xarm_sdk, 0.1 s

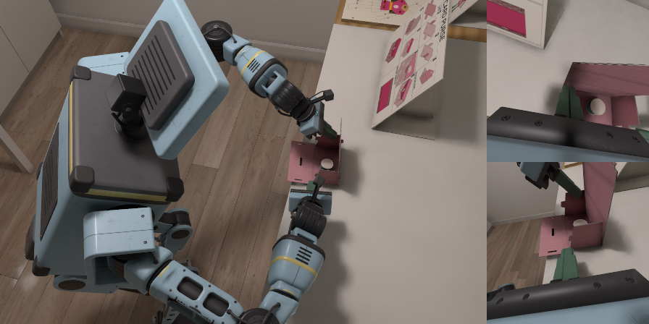R 559 -68 830, 28 80 -54, 94 -33 1, 0. L 660 75 853, 60 -21 -77, -33 -94 0, 1. Base. Camera 322 -755 2050, 4 56 -83, 98 -19 -8
right.set_servo_cartesian([558.7, -67.9, 830.5, 179.4, -57.6, 71.1])
right.set_gripper_position(0)
left.set_servo_cartesian([660.2, 75.1, 853.1, -180.0, -39.4, -19.4])
left.set_gripper_position(4)
base.move(0.0, 0.0, 0.0)

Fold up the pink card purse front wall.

right.set_servo_cartesian([525.8, -56.0, 820.5, 179.7, -57.6, 71.0])
right.set_gripper_position(4)
left.set_servo_cartesian([668.8, 73.1, 851.0, -180.0, -32.5, -18.9])
left.set_gripper_position(0)
base.move(0.1, -0.1, 0.0)
